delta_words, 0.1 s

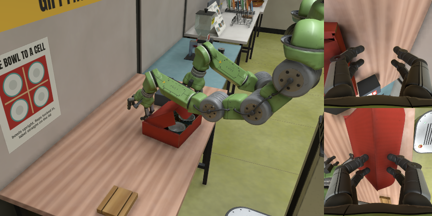R 131 643 1155, -23 96 15, 81 27 -51, 42, tips 19 -29 147, 18 29 146, -18 30 147, -18 -29 146. L -97 749 1230, -31 87 38, -79 -46 41, 66, tips 19 43 147, 18 -39 147, -18 -44 146, -18 43 147. Base. Camera 830, 1 51 86, 100 -3 0

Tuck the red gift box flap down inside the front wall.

R left 2 down 7 away 1 tipaway 0 open 1i500500500m500500500r500499500 L right 1 down 2 near 1 tipaway 0 open 6t500501499i500493500m500500500r500500500 B500500500
